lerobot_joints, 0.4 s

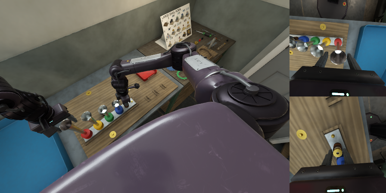R joints 67 31 -92 87 -74 -18 63, 460 -114 98, 0 3 -100, -99 15 1, 34. L joints 119 42 -127 119 -65 10 -11, 418 183 262, 0 0 -100, -12 99 0, 62. Torso joints 909. Camera 112 -37 753, 41 -28 -87, -55 -83 0
{"right_j1.pos": 67.4, "right_j2.pos": 30.7, "right_j3.pos": -91.9, "right_j4.pos": 87.1, "right_j5.pos": -73.8, "right_j6.pos": -17.7, "right_j7.pos": 62.8, "right_grip.pos": 31, "left_j1.pos": 118.7, "left_j2.pos": 41.9, "left_j3.pos": -127.4, "left_j4.pos": 118.9, "left_j5.pos": -64.7, "left_j6.pos": 10.1, "left_j7.pos": -10.8, "left_grip.pos": 56, "t1.pos": 908.6}

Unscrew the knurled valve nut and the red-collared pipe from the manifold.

{"right_j1.pos": 67.7, "right_j2.pos": 30.2, "right_j3.pos": -92.2, "right_j4.pos": 86.9, "right_j5.pos": -74.2, "right_j6.pos": -17.8, "right_j7.pos": 102.3, "right_grip.pos": 0, "left_j1.pos": 120.0, "left_j2.pos": 41.1, "left_j3.pos": -129.1, "left_j4.pos": 118.7, "left_j5.pos": -63.4, "left_j6.pos": 11.0, "left_j7.pos": -42.2, "left_grip.pos": 20, "t1.pos": 908.5}
